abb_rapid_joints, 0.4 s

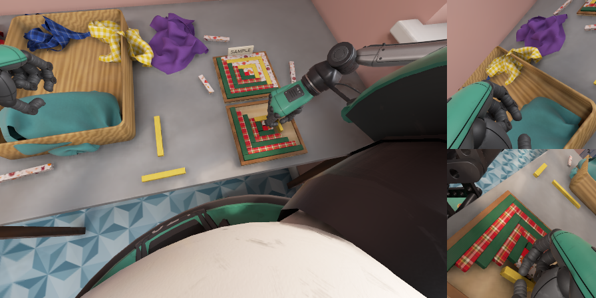R joints 53 101 -83 121 122 -44 -88, 280 -329 14, -1 -2 -100, 15 99 -2, 0, tips 17 34 106, 19 55 108, 6 44 65, -10 41 58, -21 41 53. L joints 73 66 -67 124 68 -62 25, 467 153 174, 0 -1 -100, -83 56 -1, 9, tips 18 -29 107, 18 -64 108, 7 -43 74, -10 -41 66, -21 -39 60. Torso joints 245. Base. Head -27 61. Camera 109 -30 492, 32 -23 -92, -46 -89 6
T_ROB_R: MoveAbsJ [52.9,101.2,-82.8,120.8,122.4,-43.8,-87.8], vmax, fine, tool0;
T_ROB_R: g_MoveTo 0.1;
T_ROB_R: Set_thumb [17.4,34.4,106.2];
T_ROB_R: Set_index [18.7,55.1,108.4];
T_ROB_R: Set_middle [6.1,44.0,65.2];
T_ROB_R: Set_ring [-9.6,40.6,57.7];
T_ROB_R: Set_little [-21.5,40.7,52.8];
T_ROB_L: MoveAbsJ [73.1,66.5,-66.6,124.4,68.2,-61.5,24.8], vmax, fine, tool0;
T_ROB_L: g_MoveTo 9.4;
T_ROB_L: Set_thumb [17.7,-29.5,106.5];
T_ROB_L: Set_index [17.9,-64.3,107.5];
T_ROB_L: Set_middle [6.7,-43.5,73.7];
T_ROB_L: Set_ring [-10.2,-40.5,65.7];
T_ROB_L: Set_little [-21.1,-38.8,59.8];
Set_torso [244.7];
Set_base [0.0,0.0,0.0];
Set_head [-27.4,60.6];

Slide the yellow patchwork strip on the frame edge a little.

T_ROB_R: MoveAbsJ [52.5,103.7,-84.0,121.7,124.3,-40.2,-86.6], vmax, fine, tool0;
T_ROB_R: g_MoveTo 0.0;
T_ROB_R: Set_thumb [18.2,39.5,103.0];
T_ROB_R: Set_index [20.0,48.3,104.6];
T_ROB_R: Set_middle [6.1,45.0,63.2];
T_ROB_R: Set_ring [-10.5,42.1,56.0];
T_ROB_R: Set_little [-21.5,41.7,50.8];
T_ROB_L: g_MoveTo 9.5;
T_ROB_L: Set_middle [6.7,-43.5,73.8];
T_ROB_L: Set_ring [-10.3,-40.3,64.8];
T_ROB_L: Set_little [-20.8,-38.7,59.9];
